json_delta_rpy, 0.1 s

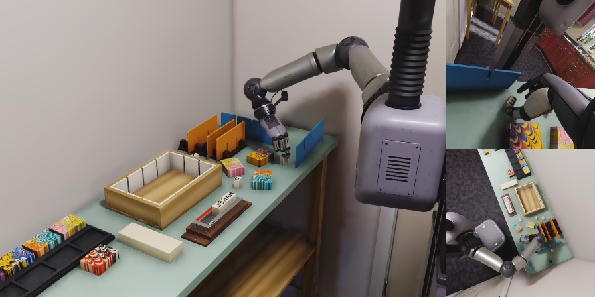R 351 -340 43, -20 -14 -97, -58 82 0, 21, tips 13 15 105, 13 62 106, 6 36 62, -9 34 55. Base. Camera 86 1042 734, 28 -85 -44, -95 -31 -1

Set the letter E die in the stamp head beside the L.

{"arm": {"position": {"x": 0.1, "y": 0.2, "z": -3.3}, "grip": 0.19, "thumb": {"thumb_x": 0.1, "thumb_y": 2.1, "thumb_z": 0.0}, "index": {"index_x": 0.0, "index_y": -1.9, "index_z": 0.0}}}
